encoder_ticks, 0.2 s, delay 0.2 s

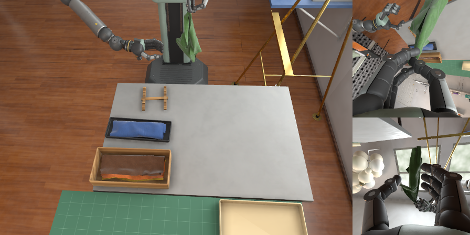R joints 80 63 -111 116 11 27 -21, 497 -41 916, 17 98 -9, -99 17 1, 40, tips 0 -30 145, 23 28 146, 0 28 147, -23 28 147. L joints 137 51 -93 112 -70 33 46, 504 124 1174, 33 -49 -80, 57 78 -25, 0, tips 0 4 143, 23 8 143, 0 -9 150, -23 7 143. Torso joints 605. Base. Camera 1513 134 1870, -54 -6 -84, -5 100 -4
2963,2759,786,3367,2171,2351,1811,40,0,-30,145,23,28,146,0,28,147,-23,28,147,3601,2633,991,3318,1253,2419,2568,0,0,4,143,23,8,143,0,-9,150,-23,7,143,605,0,0,2048

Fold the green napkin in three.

2963,2759,786,3367,2171,2351,1811,41,0,-30,145,23,28,146,0,28,147,-23,28,147,3602,2636,990,3319,1257,2418,2522,0,0,-8,137,23,8,143,0,8,142,-23,7,143,605,0,0,2048
